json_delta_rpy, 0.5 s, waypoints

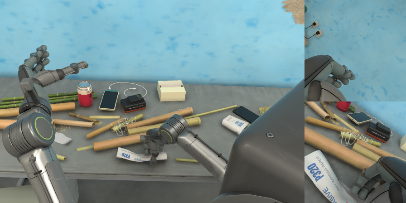R 613 -264 818, 2 12 -99, 85 -52 -5, 45, tips 18 25 148, 25 88 149, 5 88 147, -15 86 145, -33 88 130. L 702 3 1292, 24 -96 15, -97 -24 0, 114, tips 18 13 147, 25 -124 148, 5 -124 149, -15 -125 145, -33 -123 122. Camera 75 338 1641, 55 -61 -57, -71 -70 5

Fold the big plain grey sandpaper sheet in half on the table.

{"right": {"position": {"x": 3.9, "y": -3.8, "z": -4.5}, "rotation": {"roll": 3.9, "pitch": 5.9, "yaw": 0.1}, "grip": 0.32, "thumb": {"thumb_x": 0.1, "thumb_y": 5.6, "thumb_z": -0.7}, "index": {"index_x": 0.0, "index_y": -5.0, "index_z": -0.3}, "middle": {"middle_x": -0.5, "middle_y": -3.5, "middle_z": 2.0}, "ring": {"ring_x": 0.0, "ring_y": -5.0, "ring_z": -0.1}, "little": {"little_x": 0.0, "little_y": -3.9, "little_z": 0.0}}, "left": {"position": {"x": 0.6, "y": -0.5, "z": -0.4}}}
